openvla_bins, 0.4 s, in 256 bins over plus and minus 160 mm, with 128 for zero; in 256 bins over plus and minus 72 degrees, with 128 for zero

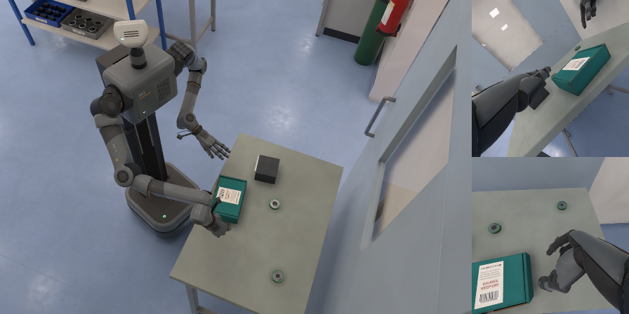R -67 290 1667, -2 -6 100, 62 78 5, 31, tips 17 13 123, 26 79 125, 6 44 75, -13 41 67. L -126 -14 1944, 25 70 67, -78 -27 57, 28, tips 58 -103 75, 33 -143 97, 6 -151 104, -22 -144 97. Base. Camera 1712, 5 -56 -83

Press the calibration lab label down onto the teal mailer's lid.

128 129 128 128 128 128 83 128 128 128 128 128 128 128 128 128 128 128 128 129 124 129 128 128 128 72 128 128 128 128 128 128 128 128 128 128 128 128 128 128 128
